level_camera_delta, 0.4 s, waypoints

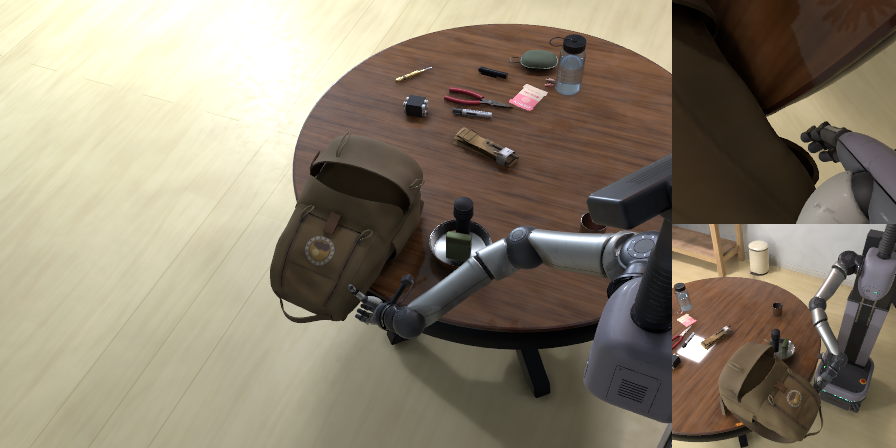R -117 1467 1045, -82 -6 57, 10 96 26, 81, tips 13 -31 89, 18 110 90, 4 111 91, -11 111 88. Camera 2268, -8 75 65, 99 11 0

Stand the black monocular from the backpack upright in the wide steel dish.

R491499507500500500500t500500500i500499501m500500500r500500500
